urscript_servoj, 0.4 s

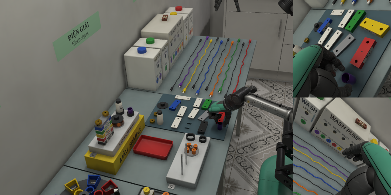R joints 130 62 -75 96 -93 97 -147, 518 -297 339, 0 0 -100, 100 0 0, 96, tips 15 -12 123, 21 106 124, 4 106 125, -13 107 122, -28 104 102. L joints 85 98 -76 127 92 -50 -2, 440 312 47, 0 0 -100, -86 52 0, 17, tips 15 -24 124, 15 -70 125, 6 -43 74, -10 -40 66, -22 -39 60. Torso joints 184. Base. Camera 292 1412 929, 34 -76 -56, -93 -35 -8
servoj([2.2654, 1.0835, -1.3167, 1.6752, -1.6298, 1.6972, -2.5624]) # right
rq_move(0) # right
set_thumb([0.015, -0.012, 0.123]) # right
set_index([0.021, 0.106, 0.124]) # right
set_middle([0.004, 0.106, 0.125]) # right
set_ring([-0.013, 0.107, 0.122]) # right
set_little([-0.028, 0.104, 0.102]) # right
servoj([1.4890, 1.7074, -1.3180, 2.2165, 1.6122, -0.8805, -0.0394]) # left
rq_move(209) # left
set_thumb([0.015, -0.024, 0.124]) # left
set_index([0.015, -0.070, 0.125]) # left
set_middle([0.006, -0.043, 0.074]) # left
set_ring([-0.010, -0.040, 0.066]) # left
set_little([-0.022, -0.039, 0.060]) # left
set_torso([0.184])
set_base([0.000, 0.000, 0.0000])

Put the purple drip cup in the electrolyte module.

servoj([1.4735, 1.7061, -1.3307, 2.2157, 1.5960, -0.8561, -0.0390]) # left
rq_move(208) # left
set_thumb([0.015, -0.025, 0.124]) # left
set_index([0.015, -0.069, 0.125]) # left
set_little([-0.021, -0.039, 0.059]) # left
set_base([0.000, 0.000, -0.0004])
